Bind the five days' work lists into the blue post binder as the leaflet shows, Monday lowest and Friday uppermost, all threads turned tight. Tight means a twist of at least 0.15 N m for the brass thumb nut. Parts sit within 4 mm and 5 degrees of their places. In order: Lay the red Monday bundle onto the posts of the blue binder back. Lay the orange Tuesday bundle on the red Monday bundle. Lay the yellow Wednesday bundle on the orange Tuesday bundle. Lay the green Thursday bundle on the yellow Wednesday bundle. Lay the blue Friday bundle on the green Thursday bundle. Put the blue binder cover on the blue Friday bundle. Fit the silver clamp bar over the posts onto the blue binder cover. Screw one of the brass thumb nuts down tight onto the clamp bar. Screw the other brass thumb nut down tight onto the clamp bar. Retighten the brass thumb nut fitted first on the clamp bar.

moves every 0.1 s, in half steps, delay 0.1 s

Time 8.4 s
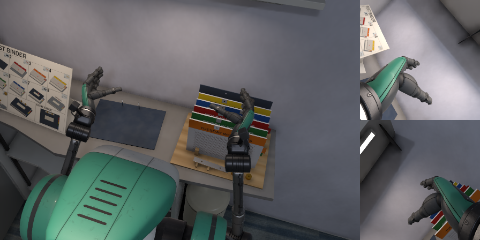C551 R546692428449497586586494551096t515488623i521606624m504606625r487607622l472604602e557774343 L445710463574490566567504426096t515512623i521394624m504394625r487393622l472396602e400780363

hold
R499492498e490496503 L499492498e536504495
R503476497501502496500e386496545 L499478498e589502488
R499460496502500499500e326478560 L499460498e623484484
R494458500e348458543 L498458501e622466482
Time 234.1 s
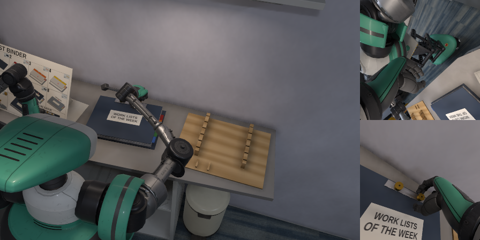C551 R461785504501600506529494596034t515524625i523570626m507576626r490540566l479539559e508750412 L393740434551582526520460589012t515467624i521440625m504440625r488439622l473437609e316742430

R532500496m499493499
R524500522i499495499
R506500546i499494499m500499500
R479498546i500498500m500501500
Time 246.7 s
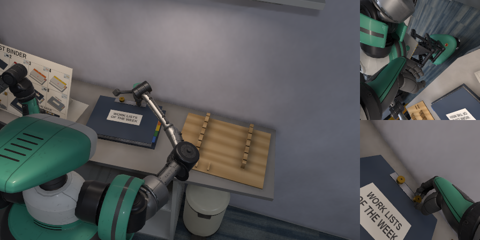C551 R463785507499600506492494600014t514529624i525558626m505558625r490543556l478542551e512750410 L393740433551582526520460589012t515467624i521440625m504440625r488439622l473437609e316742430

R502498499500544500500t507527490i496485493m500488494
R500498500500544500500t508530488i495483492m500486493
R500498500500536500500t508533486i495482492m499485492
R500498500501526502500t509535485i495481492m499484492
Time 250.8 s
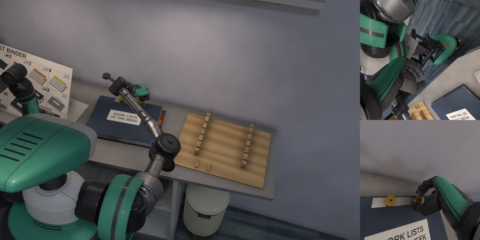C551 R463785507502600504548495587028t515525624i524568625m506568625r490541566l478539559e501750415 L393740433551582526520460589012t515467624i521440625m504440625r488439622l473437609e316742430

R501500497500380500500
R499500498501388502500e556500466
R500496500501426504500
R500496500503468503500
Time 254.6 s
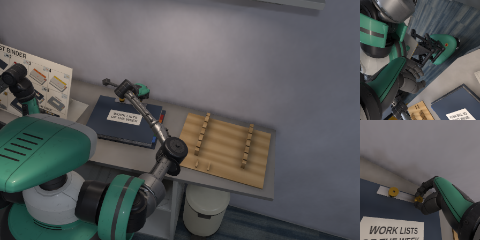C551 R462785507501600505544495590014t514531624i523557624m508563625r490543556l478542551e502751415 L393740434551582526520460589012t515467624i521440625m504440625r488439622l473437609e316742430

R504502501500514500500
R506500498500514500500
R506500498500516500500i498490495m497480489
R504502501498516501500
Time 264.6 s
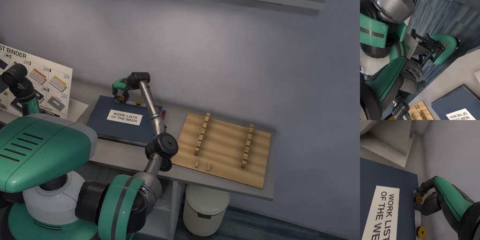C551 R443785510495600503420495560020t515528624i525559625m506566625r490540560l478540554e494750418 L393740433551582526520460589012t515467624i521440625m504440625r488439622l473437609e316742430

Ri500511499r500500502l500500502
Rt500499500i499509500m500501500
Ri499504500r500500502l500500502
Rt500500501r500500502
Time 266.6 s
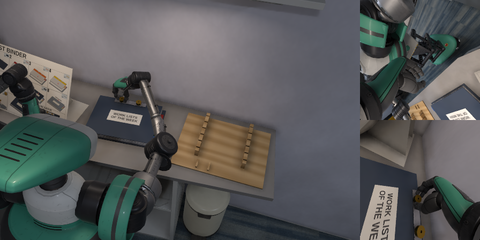C551 R443785511495600503420495560019t515529625i524563626m506563626r490540566l478539560e493749419 L393740433551582526520460589012t515467624i521440625m504440625r488439622l473437609e316742430

Rt501510497i499496498m500497498
R502500499499500498500t503525492i498492496m500492495r500501498l501501498
R501500497t504536486i497486494m499487493r500500497
Rt504536485i497484494m499485493r500500497l501501497
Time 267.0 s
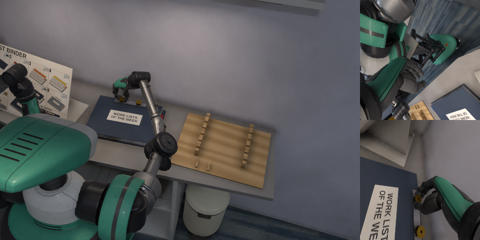C551 R443785511496600503420495560015t515532624i524561625m506562625r490540564l479540558e493749419 L393740433551582526520460589012t515467624i521440625m504440625r488439622l473437609e316742430

Rt504534485r500500497
Ri497483493r500500497l500500498
Rm500485492r500500497l500500498
Rr500500497l500500498
R498500501500504500500
R496498501501516502500r500501497l500501498
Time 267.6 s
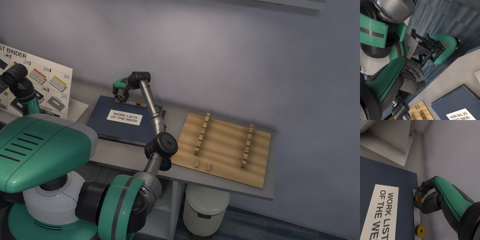C551 R443785510496600503420495560014t515532624i525561625m505562625r490540559l479540554e493749419 L393740433551582526520460589012t515467624i521440625m504440625r488439622l473437609e316742430

R496498501501530502500
R496498501503538501500
R498498501502542499500m500485493r499501499l500501498
R498498501500542500500
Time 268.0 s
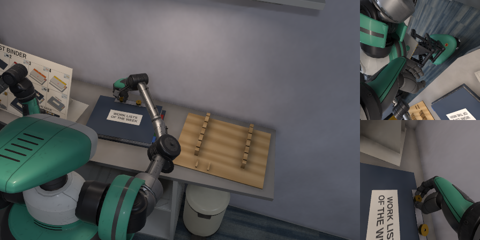C551 R443785510496600504433495574014t512532624i525560625m506562625r490541557l478541552e497752417 L393740433551582526520460589012t515467624i521440625m504440625r488439622l473437609e316742430

R499498503500542500500
R499498503500542500500t510533485m499484492r500502499
R501498502502542499500
R501498502502542499500
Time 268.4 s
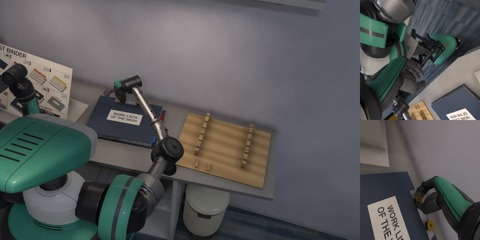C551 R443785510498600504457495590013t511532624i525560625m505562625r490543556l478542551e499753416 L393740433551582526520460589012t515467624i521440625m504440625r488439622l473437609e316742430

R501498502500542500500
R501498502501542502500t511533485
R501498502500542500500
R501498502500542500500
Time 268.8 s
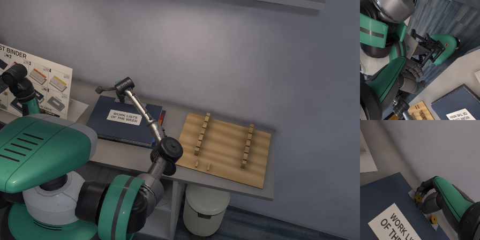C551 R443785510498600505483495598013t511533624i525560625m505562625r490543556l478542551e497753416 L393740433551582526520460589012t515467624i521440625m504440625r488439622l473437609e316742430

R503498501500538500500
R503498501503530501500t512533484i496484493
R503498501501522502500
R503498501501516502500
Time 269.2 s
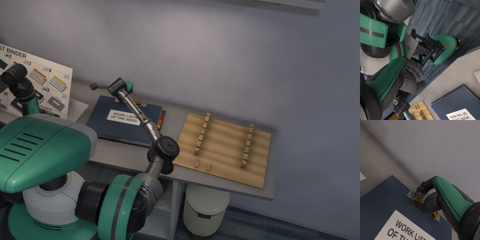C551 R443785510499600505506495600013t511533624i525560625m505562625r490543556l478542551e495753417 L393740433551582526520460589012t515467624i521440625m504440625r488439622l473437609e316742430

R503498501500514500500
R503498501500514500500
R503498501501514502500t513533485i495483493
R503498501501514502500
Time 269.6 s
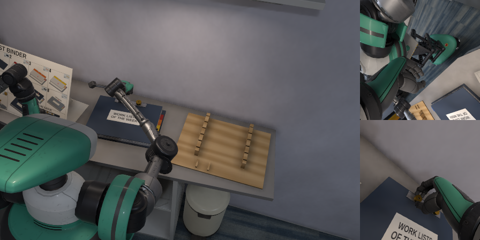C551 R443785510498600505515495599013t512533624i526560625m505562625r490543556l478542551e493753418 L393740433551582526520460589012t515467624i521440625m504440625r488439622l473437609e316742430

R503498501501516502500
R503500501501516502500
R503500501500516500500
R503498501498514501500
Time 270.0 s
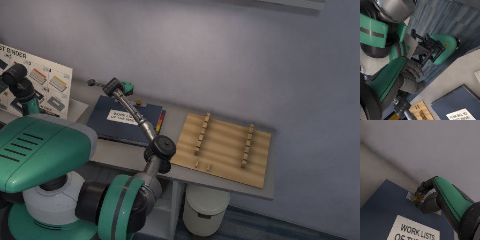C551 R443785510497600506525495597013t513533624i525561625m505561624r490543556l478542551e491753418 L393740433551582526520460589012t515467624i521440625m504440625r488439622l473437609e316742430

R503498501499514503500
R503500501501514502500
R503500501501516502500
R503500501501516502500
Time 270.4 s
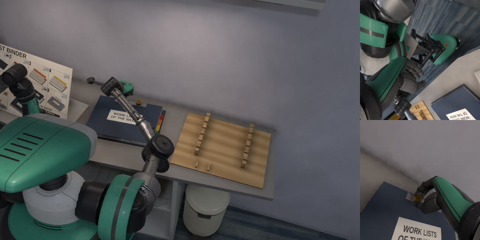C551 R443785510497600505533496594013t513532624i525561625m505561624r490543556l478542551e489753419 L393740433551582526520460589012t515467624i521440625m504440625r488439622l473437609e316742430

R503500501499516503500t513534484i496481492
R503500501501514502500
R503500501501514502500
R503500501501514502500
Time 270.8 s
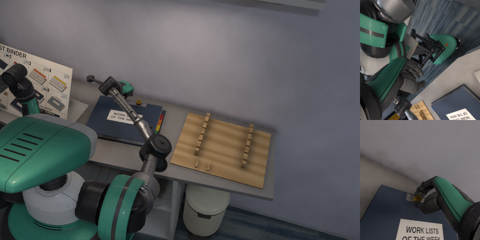C551 R443785510496600506542497591013t513533624i526560625m505561624r490543556l478542551e488753419 L393740433551582526520460589012t515467624i521440625m504440625r488439622l473437609e316742430

R503500501498516501500
R503502501498516501500
R503500501499516503500
R503500501501514502500
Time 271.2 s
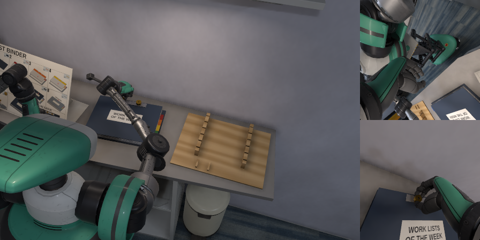C551 R443785510495600505551498586013t513532624i526560625m505561624r490543556l478542551e485753420 L393740433551582526520460589012t515467624i521440625m504440625r488439622l473437609e316742430

R503502501501514502500t514534484i494481492
hold
hold
Rt513533485i496481492
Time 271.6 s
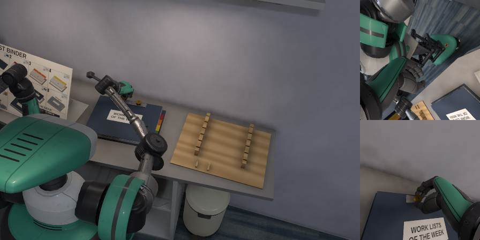C551 R443785510495600506556498583014t513532624i524561625m504561624r490543556l478542551e484752420 L393740433551582526520460589012t515467624i521440625m504440625r488439622l473437609e316742430

Rt507517495i498490497m501493497
Rt499500500i501500500m500501500
Rt500499500i500501500
Rt501499500i500502500m499502500
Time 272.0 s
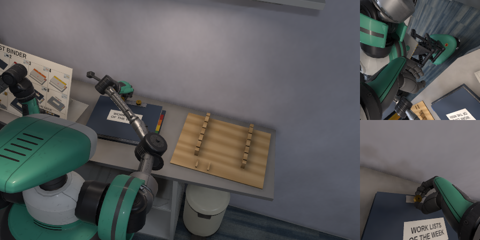C551 R443785511495600506557498582017t512530624i525562626m505562624r490543556l478542551e484752420 L393740433551582526520460589012t515467624i521440625m504440625r488439622l473437609e316742430

Rt501499499i499502499m500502500
Rt501498499i500503499m500504500
Rt501495500i500505500m501505501r500499502l500499501
Rt502495501i500504501r500498506l501498505
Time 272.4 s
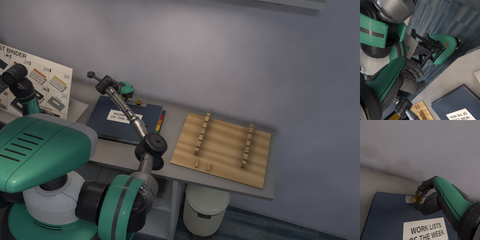C551 R444785511495600506557498582024t513527624i525566625m505566624r490543556l478542551e484752420 L393740433551582526520460589012t515467624i521440625m504440625r488439622l473437609e316742430

Rt502498501m501502501r500498504l500498504
Rm501501500r500497504l501498504
Ri499500500r500498504l500499504
hold
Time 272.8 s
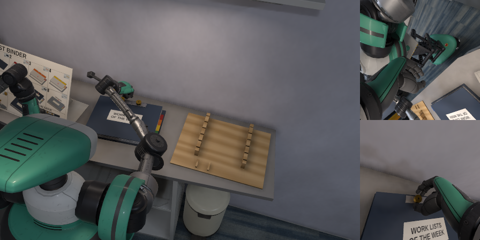C551 R443785511495600506557498582029t515524625i524568626m506568625r490540562l478539556e484752420 L393740433551582526520460589012t515467624i521440625m504440625r488439622l473437609e316742430

Rl500501503
Rt500501500r500501502
Rl501500501
R500496500t500498500i500503500m500503501
R500488500t500492500i500508500m500508501
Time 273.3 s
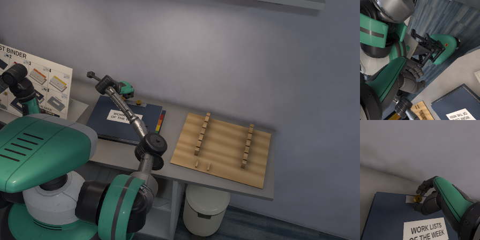C551 R443785511495600506557498582029t515525625i523569626m506569625r490540566l479539560e484752420 L393740433551582526520460589012t515467624i521440625m504440625r488439622l473437609e316742430

R499476498t500489500i500510500m500510500
R501458491
R505446482503498497500
R513442460506496494500
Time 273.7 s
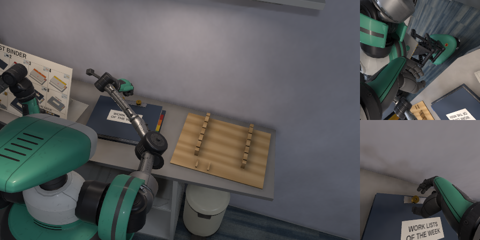C551 R444778509495600507556497582049t515515625i524579626m506579625r490540566l479539560e485750420 L393740433551582526520460589012t515467624i521440625m504440625r488439622l473437609e316742430

R521446435509494489500
R527452414512494486500
R529456401516492484500e580510468
R530460396516492484500e580506467
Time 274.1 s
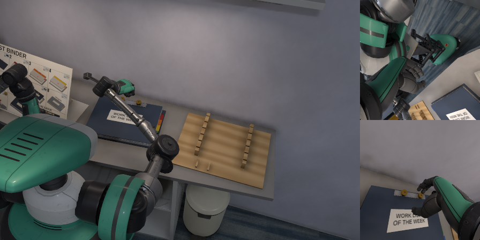C551 R449768494503599516552485584050t515514625i524579626m506579625r490540566l479539560e499753416 L393740433551582526520460589012t515467624i521440625m504440625r488439622l473437609e316742430

R532460396515492483500e573500465
R531462400514492483500
R528462409512492486500
R521474433509494489500
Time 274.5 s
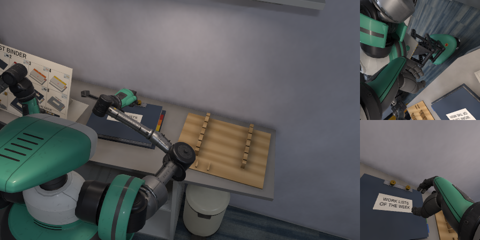C551 R456760475512595528545469584050t515514625i524579626m506579625r490540566l479539560e512753409 L393740433551582526520460589012t515467624i521440625m504440625r488439622l473437609e316742430

R513484456504496492500
R506494479
R502496493499500498500
hold
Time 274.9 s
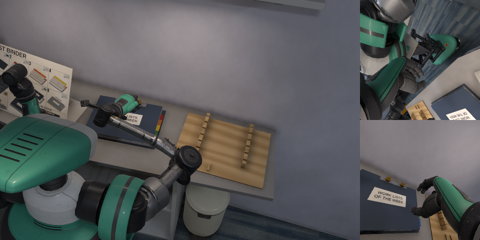C551 R458758469515594531542466584050t515514625i524579626m506579625r490540566l479539560e515753407 L393740433551582526520460589012t515467624i521440625m504440625r488439622l473437609e316742430

hold
hold
hold
R500500500
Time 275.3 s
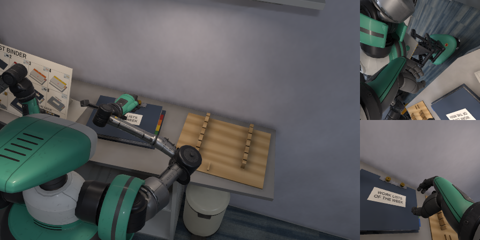C551 R458757469515594531542466584050t515514625i524579626m506579625r490540566l479539560e515752407 L393740433551582526520460589012t515467624i521440625m504440625r488439622l473437609e316742430

hold
hold
hold
hold
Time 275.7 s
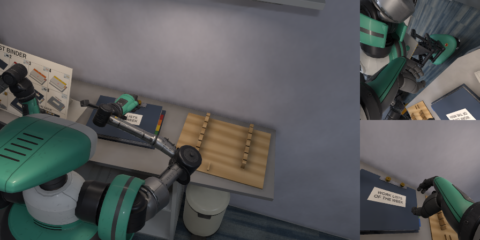C551 R458758469515594531542466584050t515514625i524579626m506579625r490540566l479539560e515752407 L393740433551582526520460589012t515467624i521440625m504440625r488439622l473437609e316742430

done
